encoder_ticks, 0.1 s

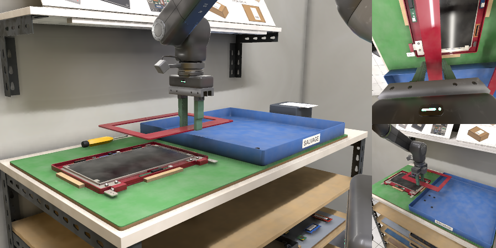R joints 22 47 79 0 53 -92, 539 -264 890, 0 0 -100, 94 -35 0, 40. Torso joints 462. Base. Camera 179 532 1064, 42 -89 -20, -91 -42 0
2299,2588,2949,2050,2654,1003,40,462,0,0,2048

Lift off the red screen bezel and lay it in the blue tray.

2358,2611,2902,2046,2676,946,30,462,0,0,2048
